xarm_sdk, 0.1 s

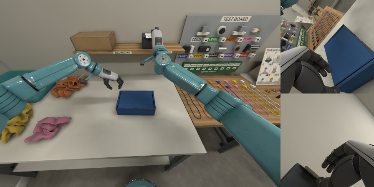R 774 -74 1178, 97 3 -26, 26 1 97, 22, tips 15 28 124, 21 65 125, 4 66 125. L 608 156 952, 18 -2 -98, -16 99 -5, 35, tips 15 -22 124, 21 -72 125, 4 -72 125. Base. Head 0 44. Camera 166 0 1327, 72 0 -70, 0 -100 0
right.set_servo_cartesian([773.8, -73.5, 1178.3, 105.0, 0.1, 91.9])
right.set_gripper_position(197)
right.move_thumb(15.2, 28.4, 124.0)
right.move_index(21.1, 65.3, 125.1)
right.move_middle(3.7, 66.0, 125.4)
left.set_servo_cartesian([608.4, 156.2, 951.9, -176.9, 10.1, -170.5])
left.set_gripper_position(313)
left.move_thumb(15.1, -21.9, 124.0)
left.move_index(20.9, -72.0, 125.1)
left.move_middle(4.1, -72.5, 125.4)
base.move(0.0, 0.0, 0.0)
head.move(0.0, 44.0)

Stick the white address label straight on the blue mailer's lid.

right.set_servo_cartesian([792.1, -73.5, 1176.2, 105.0, 0.1, 91.9])
right.set_gripper_position(147)
right.move_thumb(15.2, 31.5, 123.4)
right.move_index(21.2, 62.7, 124.6)
right.move_middle(3.7, 65.0, 124.4)
left.set_servo_cartesian([608.3, 156.2, 951.5, -176.9, 10.1, -170.5])
left.set_gripper_position(314)
left.move_thumb(15.3, -21.5, 124.1)
left.move_index(20.9, -72.2, 125.2)
left.move_middle(4.1, -72.7, 125.4)
head.move(0.1, 44.0)
